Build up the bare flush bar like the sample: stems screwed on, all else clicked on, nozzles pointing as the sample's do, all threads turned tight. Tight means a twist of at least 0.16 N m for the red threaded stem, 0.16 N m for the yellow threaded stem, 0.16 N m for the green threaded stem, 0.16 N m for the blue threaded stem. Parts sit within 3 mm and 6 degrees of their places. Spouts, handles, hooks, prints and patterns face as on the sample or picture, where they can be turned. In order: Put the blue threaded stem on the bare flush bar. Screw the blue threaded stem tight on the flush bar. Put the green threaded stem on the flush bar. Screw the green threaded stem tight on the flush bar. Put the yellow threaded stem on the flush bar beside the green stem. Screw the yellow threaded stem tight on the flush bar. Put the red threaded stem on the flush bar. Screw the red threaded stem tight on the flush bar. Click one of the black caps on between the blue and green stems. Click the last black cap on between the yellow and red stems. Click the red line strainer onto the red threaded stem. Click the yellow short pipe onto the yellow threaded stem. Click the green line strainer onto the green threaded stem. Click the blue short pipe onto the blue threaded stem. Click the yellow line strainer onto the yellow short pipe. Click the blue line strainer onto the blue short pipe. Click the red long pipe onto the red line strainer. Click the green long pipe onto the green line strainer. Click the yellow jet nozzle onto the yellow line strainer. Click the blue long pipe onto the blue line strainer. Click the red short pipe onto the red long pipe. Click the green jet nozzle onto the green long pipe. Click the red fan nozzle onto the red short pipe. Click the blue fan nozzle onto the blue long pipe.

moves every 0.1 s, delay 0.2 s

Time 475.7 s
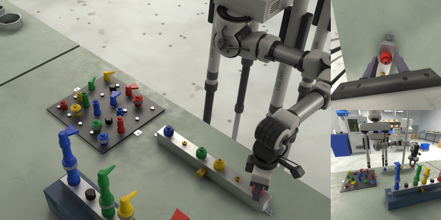C543 R570731418500600500474500403046e630678485

R500500500499444500500
R500500500499444500500
R500500500499444500500
R500500500499444500500
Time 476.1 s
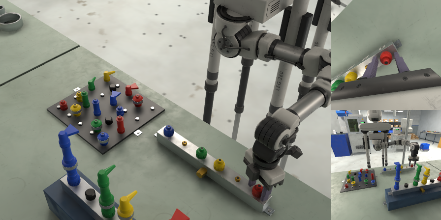C543 R570731418500600500545500411046e630675485

R501500500500444500500
R500500500500445500500
R500500500499445500500
R500500500499444500500
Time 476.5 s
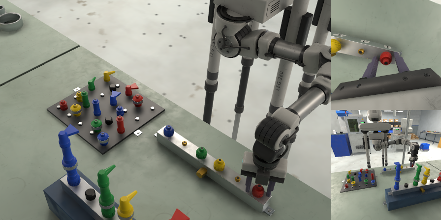C543 R570731418500600500599500483046e629672486

R500499500499444500500
R500500500499444500500
R500500501500444500500e498494500
R500500500500444500500
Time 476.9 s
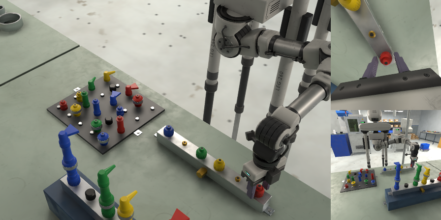C543 R570731418500600500579500561046e629668486

R500500500499445500500
R500500500499445499500
R500500500500444500500
R500500500500448500500
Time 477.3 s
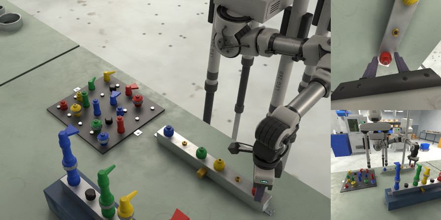C543 R570731418500600500509500600046e628664487

R500500500499467500500
hold
R501500500500498500500
R501500500500500500460
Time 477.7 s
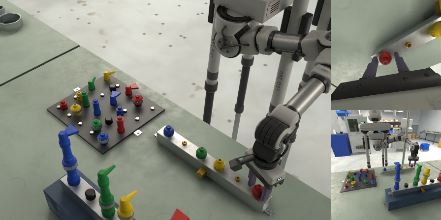C543 R570731419500600500451500587046e626659487

R500500500500500500460
R499500500500500500460
R500500500500500500461
hold
